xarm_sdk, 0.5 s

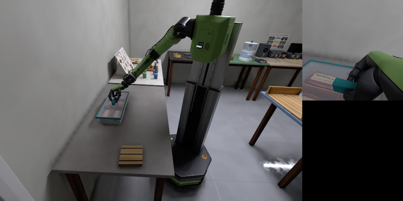R 397 -491 830, 50 28 -82, 58 -81 7, 15, tips 18 30 124, 23 60 125, 7 60 123, -10 43 55. Base. Camera 995 290 1433, -69 -50 -53, -61 79 5
arm.set_servo_cartesian([396.7, -490.6, 829.7, 174.8, -34.6, 38.6])
arm.set_gripper_position(131)
arm.move_thumb(18.2, 30.1, 124.1)
arm.move_index(23.4, 60.1, 124.8)
arm.move_middle(7.2, 59.6, 122.8)
arm.move_ring(-9.9, 43.0, 54.9)
base.move(0.0, 0.0, 0.0)

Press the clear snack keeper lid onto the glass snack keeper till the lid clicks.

arm.set_servo_cartesian([394.7, -489.7, 826.5, 175.6, -34.2, 37.5])
arm.set_gripper_position(161)
arm.move_thumb(18.1, 27.9, 124.0)
arm.move_index(23.5, 62.6, 124.8)
arm.move_middle(7.2, 61.9, 122.8)
arm.move_ring(-9.9, 42.4, 55.6)
base.move(0.1, 0.0, 0.0)
